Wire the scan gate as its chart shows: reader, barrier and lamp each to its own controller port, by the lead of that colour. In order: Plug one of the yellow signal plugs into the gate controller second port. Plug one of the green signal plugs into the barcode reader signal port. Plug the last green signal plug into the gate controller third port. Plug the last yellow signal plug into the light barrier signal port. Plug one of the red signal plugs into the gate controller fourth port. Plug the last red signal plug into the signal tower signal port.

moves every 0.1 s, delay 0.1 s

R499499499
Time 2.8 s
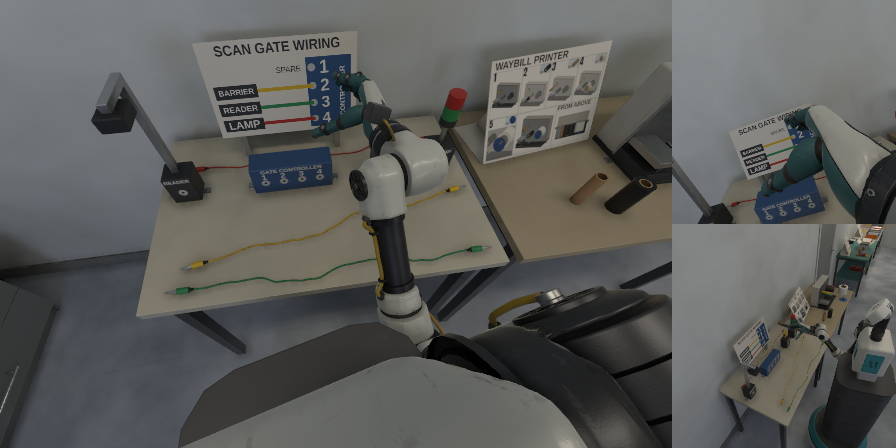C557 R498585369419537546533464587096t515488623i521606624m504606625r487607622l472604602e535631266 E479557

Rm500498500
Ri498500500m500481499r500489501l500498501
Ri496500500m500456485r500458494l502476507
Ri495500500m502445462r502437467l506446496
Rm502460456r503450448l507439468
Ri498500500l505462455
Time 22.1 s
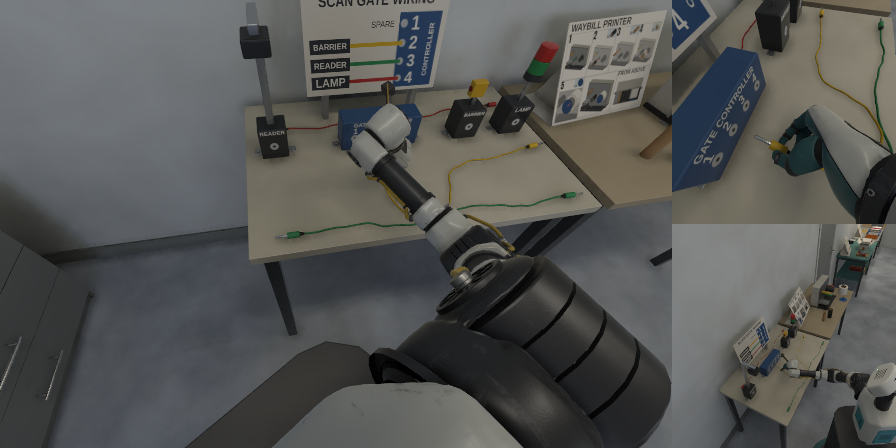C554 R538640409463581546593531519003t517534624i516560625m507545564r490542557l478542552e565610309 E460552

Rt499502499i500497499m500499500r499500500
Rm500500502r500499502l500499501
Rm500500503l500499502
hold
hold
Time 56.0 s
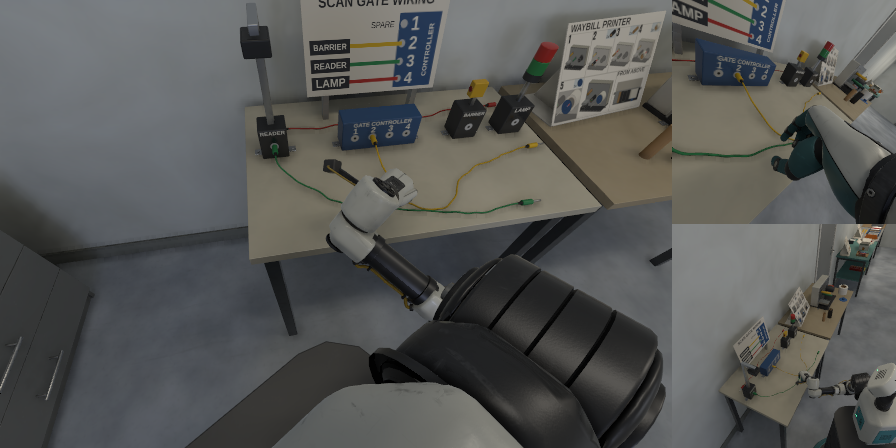C554 R534631362502595531565475572015t515526624i515568625m507543574r490541566l479539559e570624278 E460552

hold
hold
R499499499
hold
B501497497
B503489489
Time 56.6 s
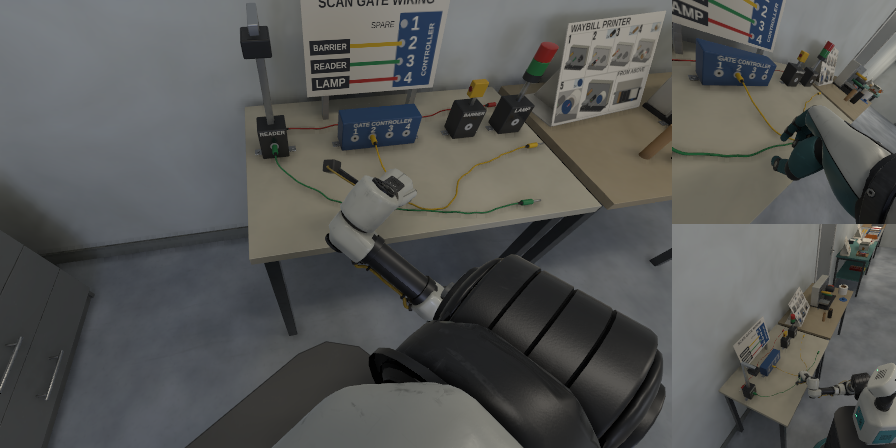C554 R534631362502595531565475572015t515526624i515568625m507543574r490541566l479539559e569624278 E460552

B507477477
B511464465
B513454455
B514446447
B516441441
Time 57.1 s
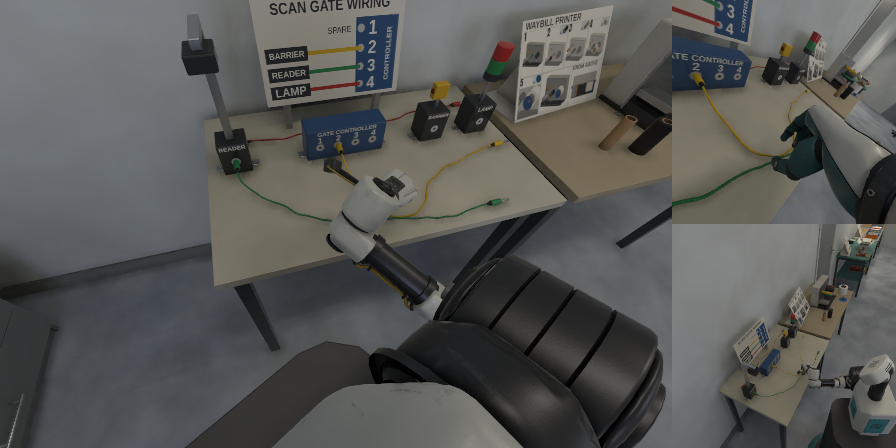C554 R534631362502595531565475572015t515526624i515568625m507543574r490541566l479539559e571624278 E460552

B516438439
B516440440
B515444444
B513450450
B511460460
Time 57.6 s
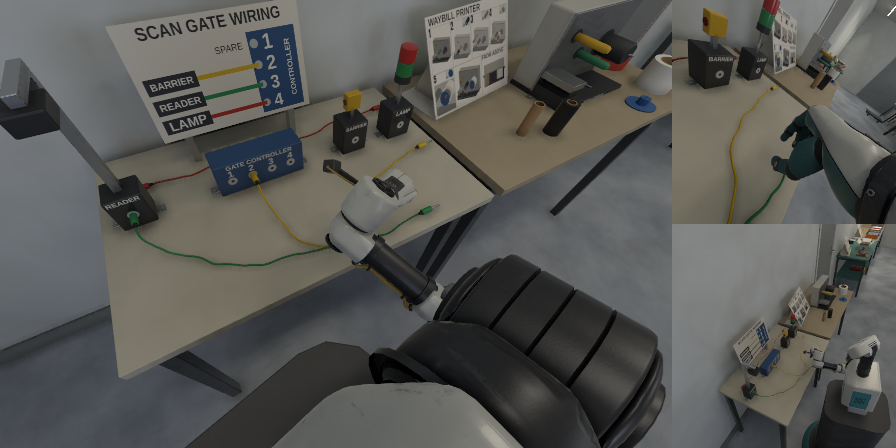C554 R533632362502595531565476572015t515526624i515568625m507543574r490541566l479539559e569624276 E460552

B508471471
B505483483
hold
hold
hold
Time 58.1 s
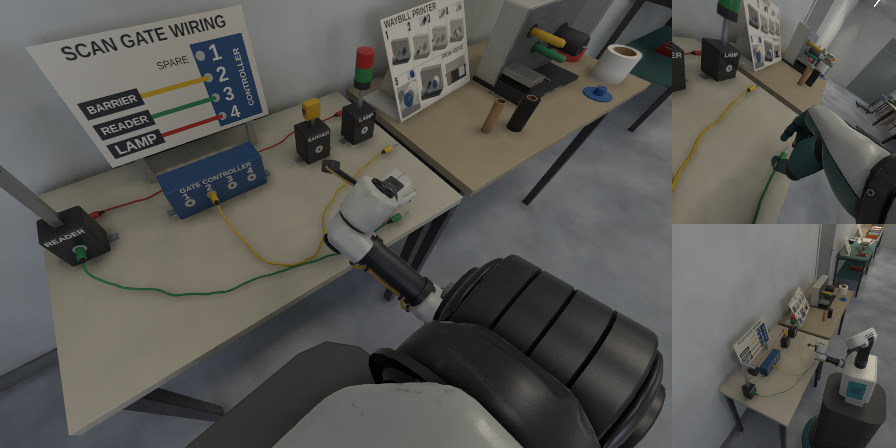C554 R533631362502595531565475572015t515526624i515568625m507543574r490541566l479539559e568625277 E460552

hold
hold
R501500501
hold
hold
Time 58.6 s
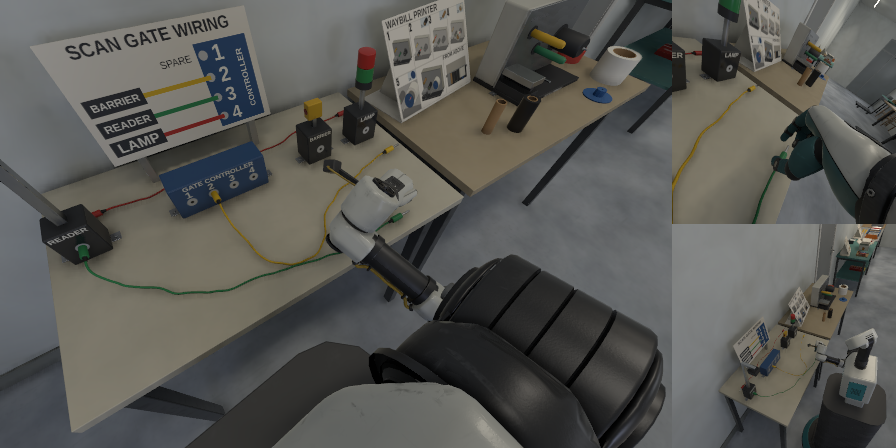C554 R534631362502595531565475572015t515526624i515568625m507543574r490541566l479539559e569624278 E460552

hold
R499499499500499498500
R500499500499497497500
R501500500498494494500
R502500500497491491500
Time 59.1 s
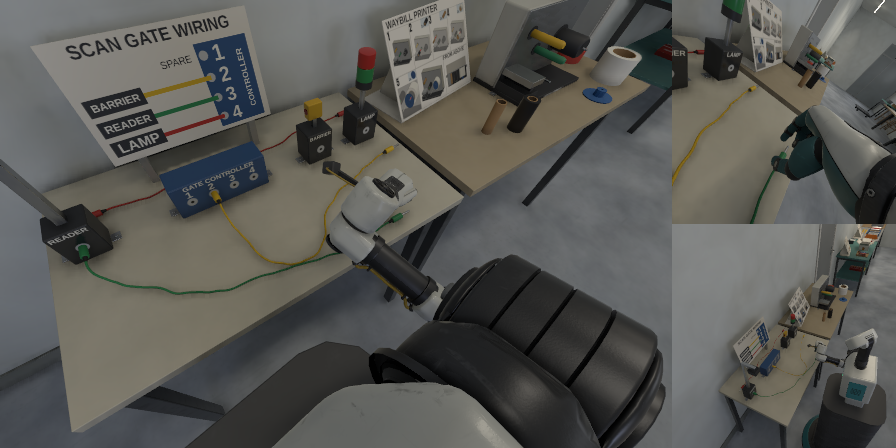C554 R534631362504595530561474575015t515526624i515568625m507543574r490541566l479539559e570623278 E460552

R502501500497488488500
R502501500497487487500
R502502499496486486500
R502502500496486487500
R503502500496486486500
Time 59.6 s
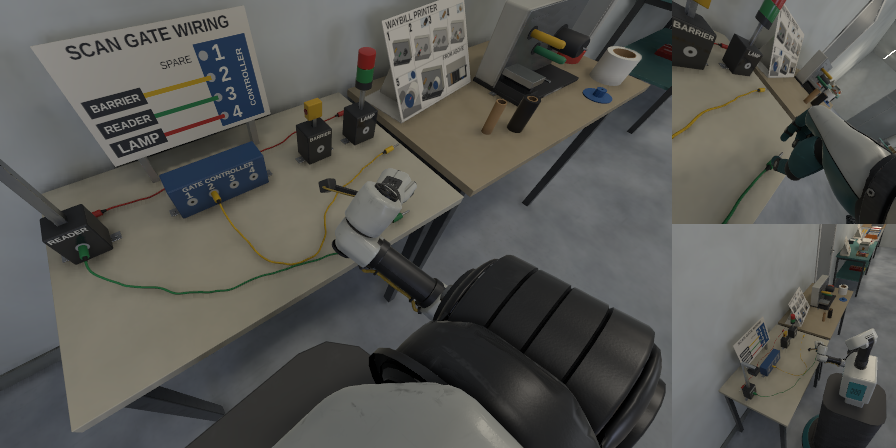C554 R536633362519594526536468588015t515526624i515568625m507543574r490541566l479539559e574622277 E460552

R503502500496486486500
R502502499496486486500
R502502499496486487500
R502501500497486487500
R503502500496486486500
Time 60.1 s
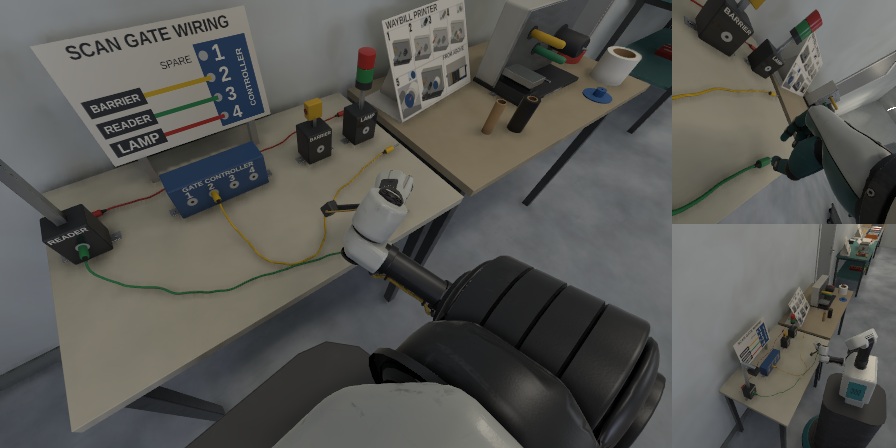C554 R539634363535590527505469595015t515526624i515568625m507543574r490541566l479539559e580618276 E460552

R503502499496486486500
R503502499496486486500
R502502499496486487500
R502503499496486486500
R502503499496486486500
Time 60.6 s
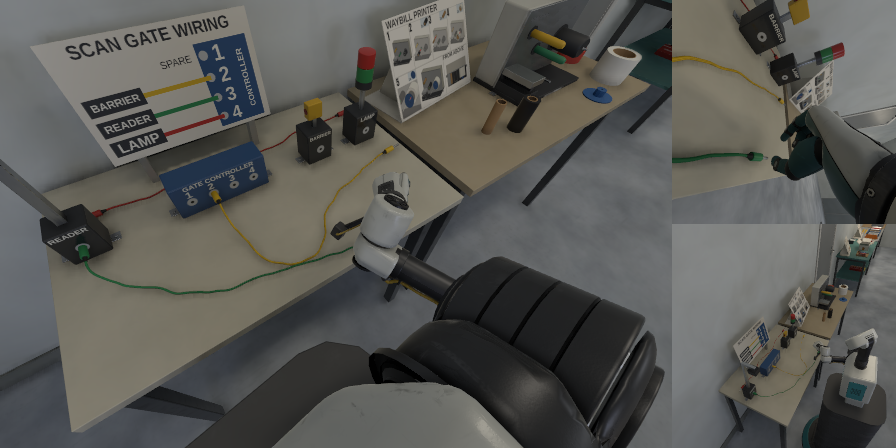C554 R541636363549581531475479594015t515526624i515568625m507543574r490541566l479539559e586614276 E460552

R503503499496486486500
R503502499496486487500
R503502499496486487500
R502502499497488488500
R501502499497490490500
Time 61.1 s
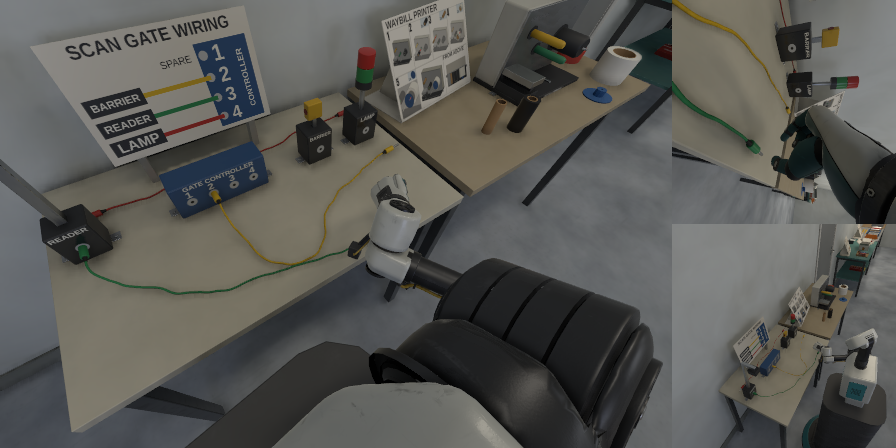C554 R544637363559571539450494586015t515526624i515568625m507543574r490541566l479539559e593607277 E460552

R501501499498492492500
R500500500499495495500
hold
hold
R499499500500500500500
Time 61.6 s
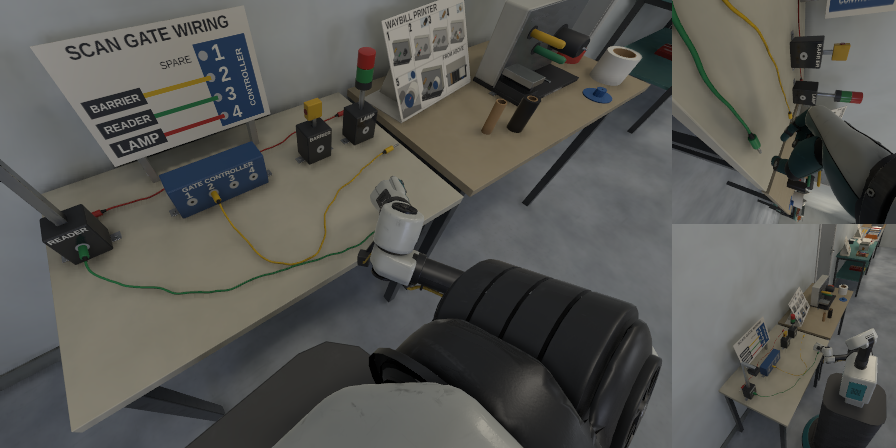C554 R544638363561567543443500582015t515526624i515568625m507543574r490541566l479539559e595605278 E460552

hold
hold
R498499499
hold
hold
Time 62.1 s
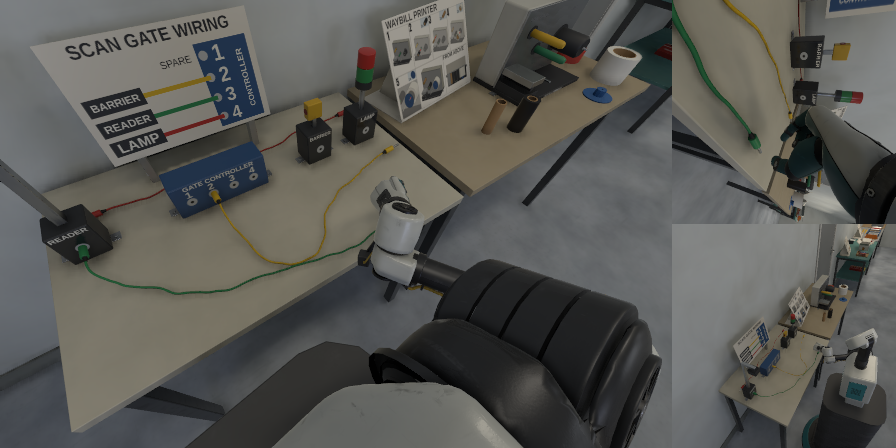C554 R544638363561567543443500582015t515526624i515568625m507543574r490541566l479539559e595605278 E460552

hold
R499504500t500496500i500503500
R498510500
R498517500t500497500
R498520500
R498521499500501500500
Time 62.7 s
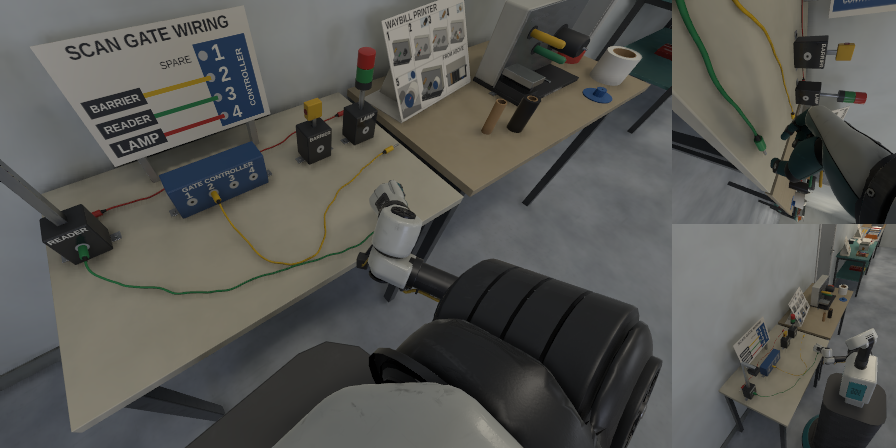C554 R544643363561567543443500582020t515522624i515571625m507543574r490541566l479539559e590611272 E460552

R498518499
R498512500
R499507500
hold
hold
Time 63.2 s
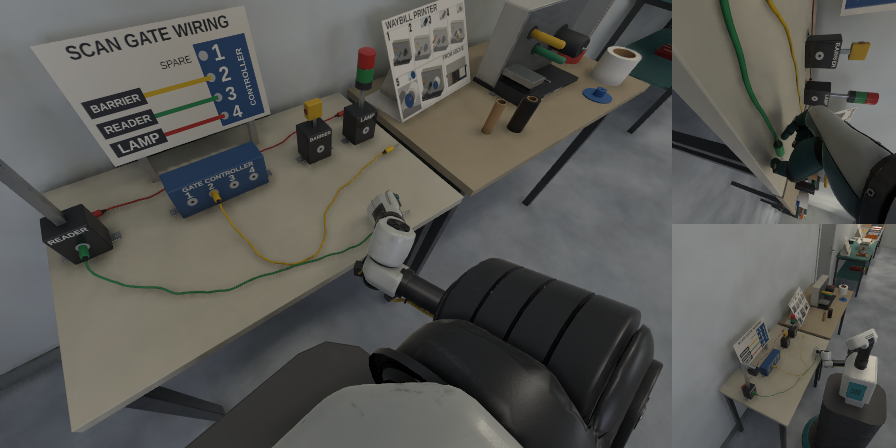C554 R544650363561567542444500583020t515522624i515571625m507543574r490541566l479539559e586615268 E460552

hold
R499499500t500505500i500495500
hold
Rt500505500i500495500
Rt501505500i500495500
Ri500495500
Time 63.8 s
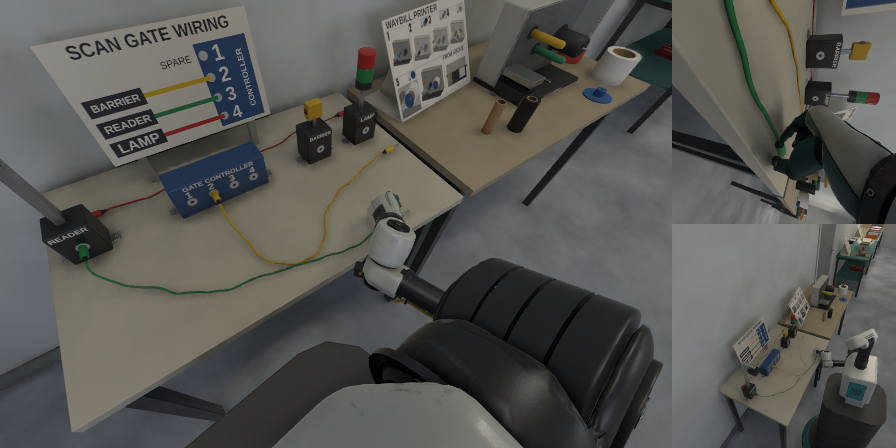C554 R544650363561567542444500583012t514527624i515566625m507543574r490541566l479539559e586615268 E460552

Rt500504500i500495500
Rt500504500i500495500
Rt501505500i501495500
Rt501505500i501494500
Rt501505498i501494498
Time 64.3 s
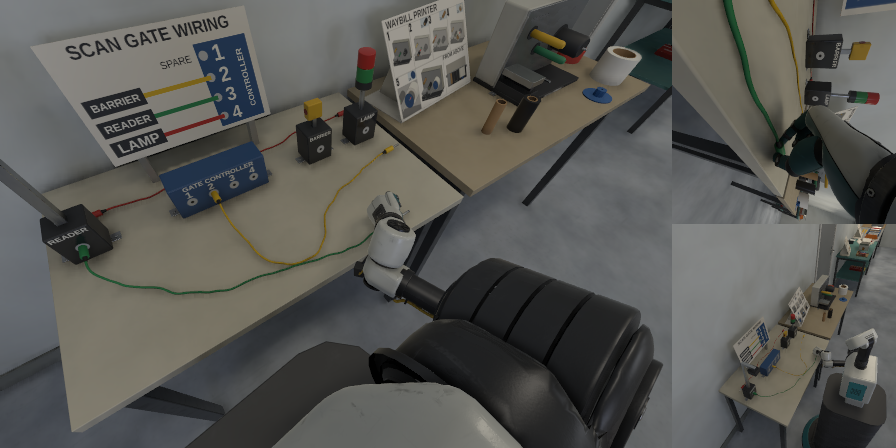C554 R544650363561567542444500583004t515532625i515560626m507543574r490541566l479539559e586615268 E460552

Rt502515495i503484494m500500498r500500498l500500498
Rt503524490i505476488m500500497r500500497l501500497
R499498499t502516495i503484494m500500497
R499494499t501513496i502488496m500500497r500500497l501501497
R498488500t501512496i502489496m500500497r499500497
